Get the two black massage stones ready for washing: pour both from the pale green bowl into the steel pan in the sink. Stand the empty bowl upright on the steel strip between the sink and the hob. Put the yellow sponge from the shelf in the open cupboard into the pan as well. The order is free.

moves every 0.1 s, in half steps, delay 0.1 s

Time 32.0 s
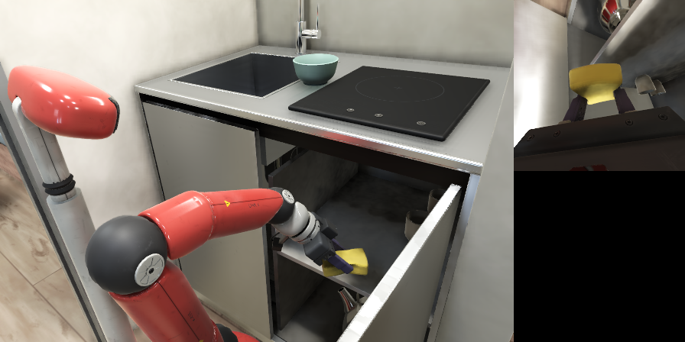C530 R540654404566575504495500600045e453582339

R419432479494478517500
R420430481495476519500e504540415
R423432480495474519500
R427436477496472518500
R430442475499472514500
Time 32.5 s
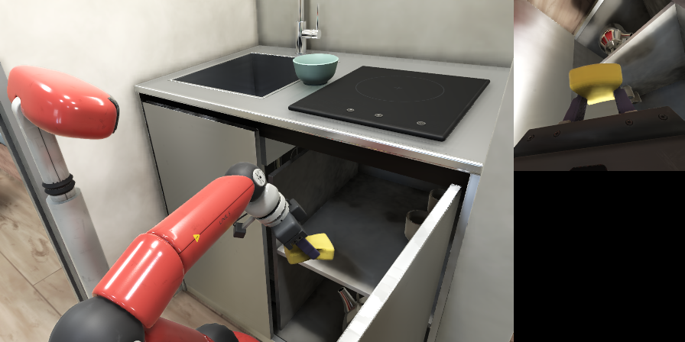C530 R519637399553584514472502596045e449593315

R445454479500476510500
R464470485499484506500
R483486494499492504500
R494494499
hold
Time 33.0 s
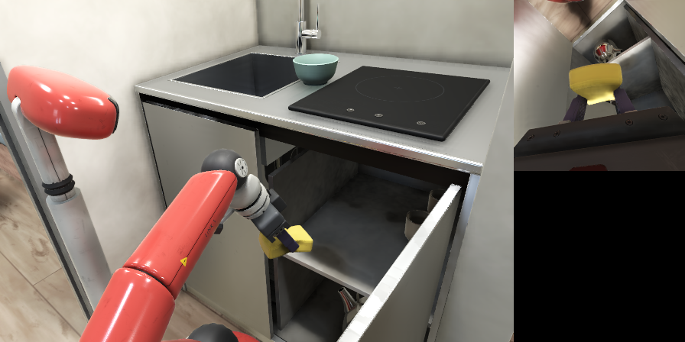C530 R508629395545586522457500590045e450600304

hold
hold
hold
R501502502
hold
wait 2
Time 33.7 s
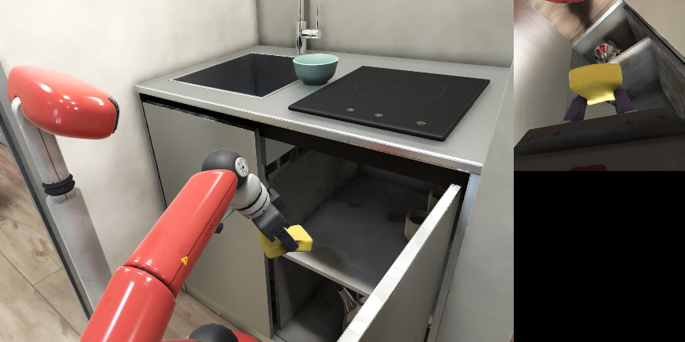C530 R508629395545587522458500591045e450599305

R501496502
R501488502e506488499
R502476500e507476497
R502466499e502464499
R502456500e500458502
R502448500e500454502
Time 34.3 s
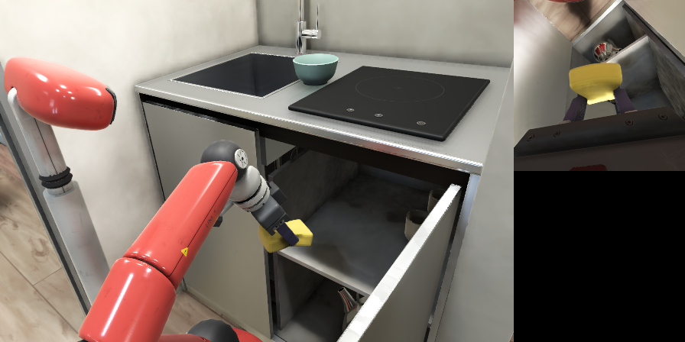C530 R508624395545587522458499591045e451595304

R500448500e500454502
R500454500e500456500
R502458500e500458500
R502458500e500458500
R502458500e500458500
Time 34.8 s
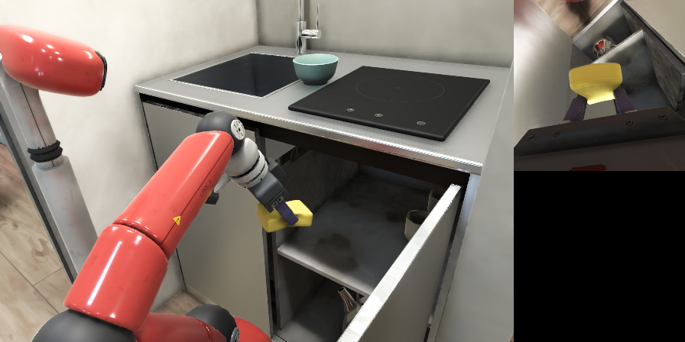C530 R508611395545587522458500591045e451583305

R502460500e500458500
R502460500e500458500
R502460500e500458500
R500458500e500458500
R500456500e500456500
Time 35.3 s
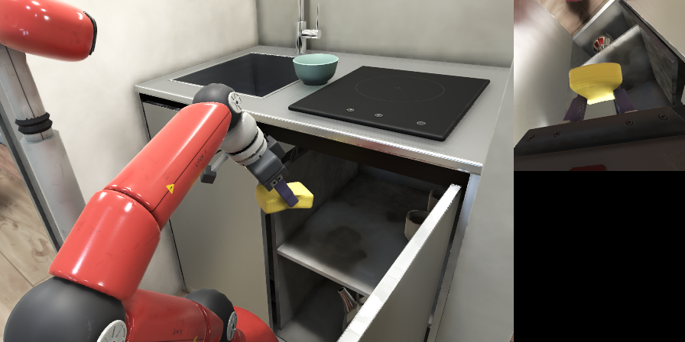C530 R508600395545587522458500591045e451572305

R502456500e500456500
R502456500e500456500
R502462500e500458500
R502470500e500460498
R502482500e500472498
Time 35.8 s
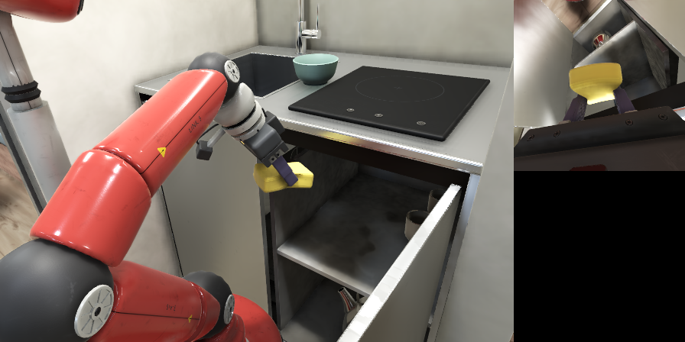C530 R508589395545587522458500591045e451561305

hold
hold
hold
hold
hold
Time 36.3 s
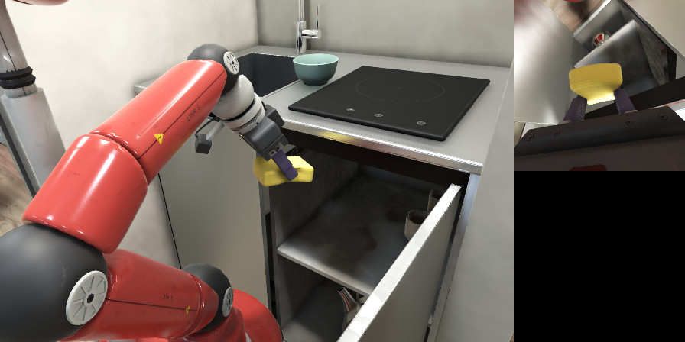C530 R508587395545587522458500591045e451557304

R488486509500496500500
R473470520500490500500
R457452535502484500500
R447440549502478500500
R442434564503472503500e532474532
R445434576503470503500e537468544
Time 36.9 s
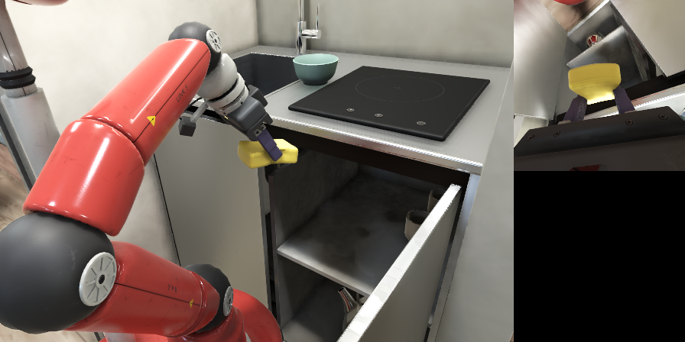C530 R500577402543586527448499585045e454555307

R453438586503468503500e536462556
R459446595503468503500e532460565
R468456601504468501500e530460573
R477462608502468500500
R485470609502468500500
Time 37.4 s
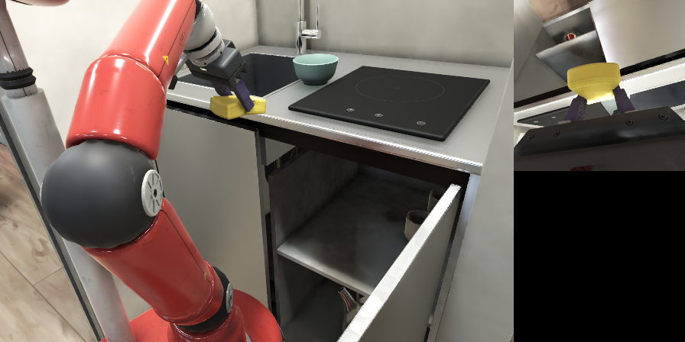C530 R487562425531586540426496567045e463545322

R490476613504470501500
R494484612504470499500
R498488613502472499500
R500494613502472499500
R500500613502474499500
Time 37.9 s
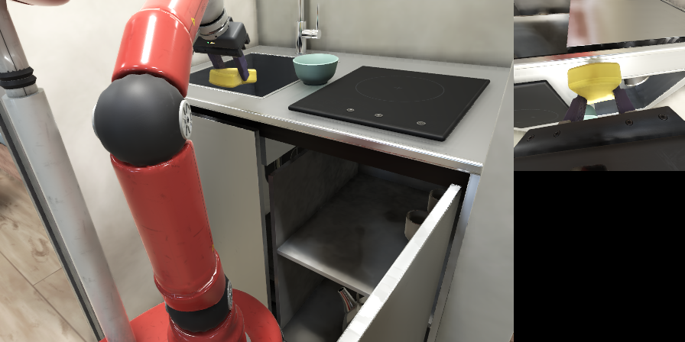C530 R485557455520586548411495545045e467537346

R501506611503476497500
R501512611503476497500
R501516609505476497500
R499520609505476497500
R496526606505478497500
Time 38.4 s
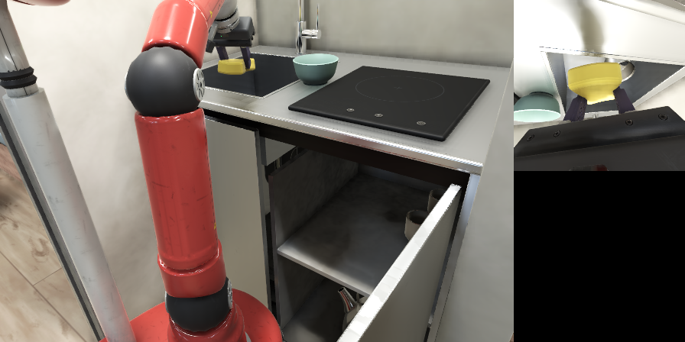C530 R485559485510585552403497523045e467537372

R492532605504480499500
R488538602504480499500
R485542599505482497500
R478548595507482497500
R473554590506484499500
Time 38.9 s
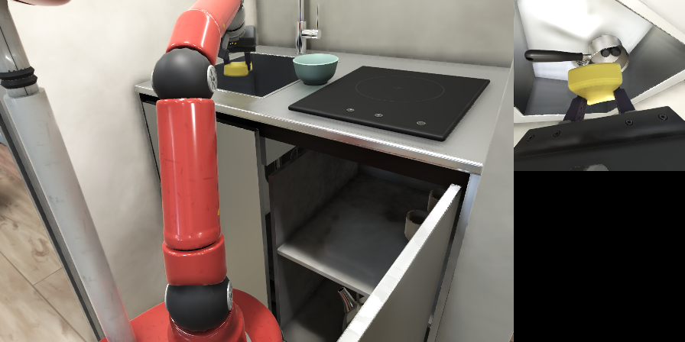C530 R483569513502583556400499504045e469543397

R473560580506486499500
R469560571506488499500
R476548550506492499500
R485536529
R493518511502498500500
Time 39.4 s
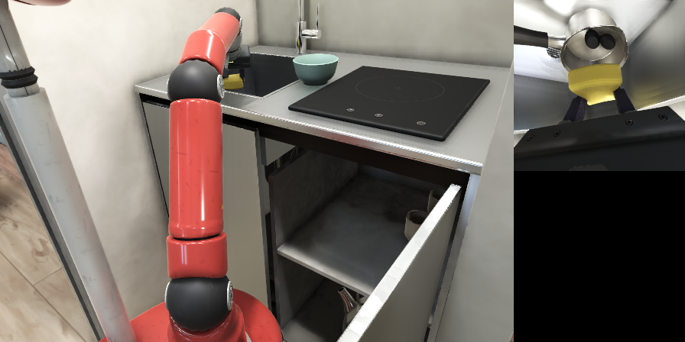C530 R476584534495581559400500492045e469551413

hold
R500498498
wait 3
R499496496
R499496494
hold
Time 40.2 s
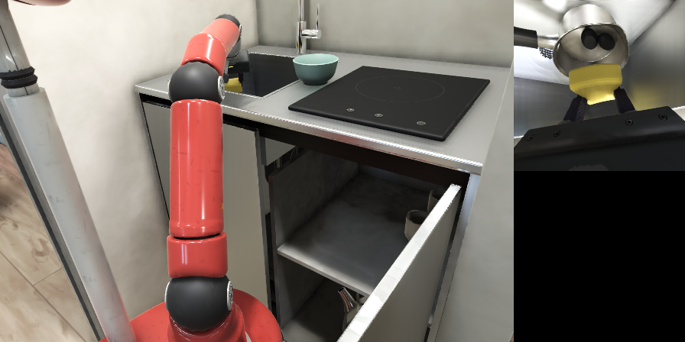C530 R475587536495580560400500492045e469552414

hold
hold
R500518498e492500500
R500538498e490498498
R500552498e494500499
R502554499502500500500
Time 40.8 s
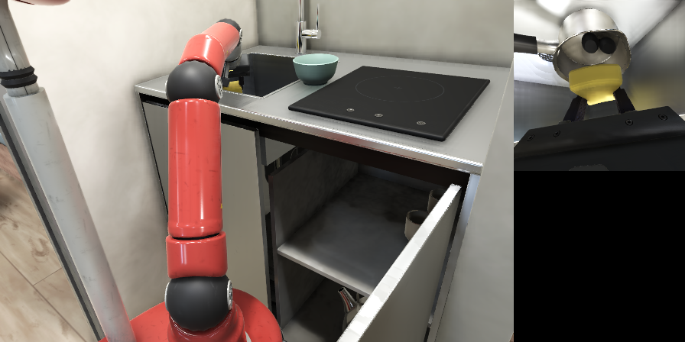C530 R475591535495580560400500492045e468551414

R500552498
R500548498
R499544498
R500538498
R500520498
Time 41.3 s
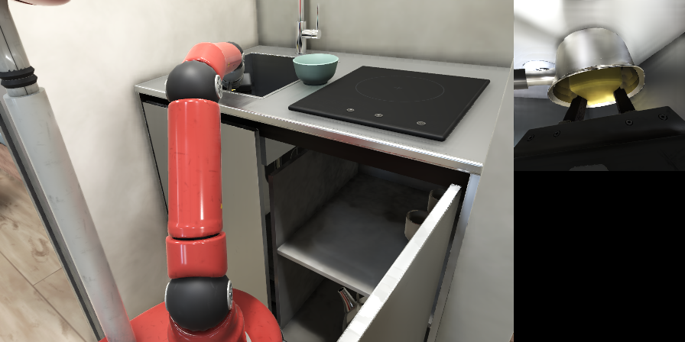C530 R476604535495580560400500492045e468551413

hold
hold
R499498498500500500528
hold
hold
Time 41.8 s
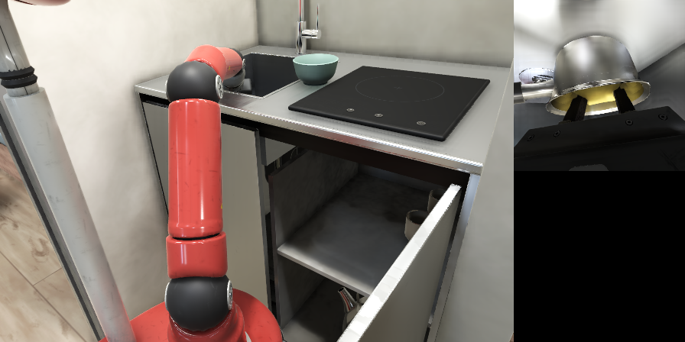C530 R476607535495580560400500492050e468551413

hold
R500494498
R503480497
R503462497500500498500
R503434495
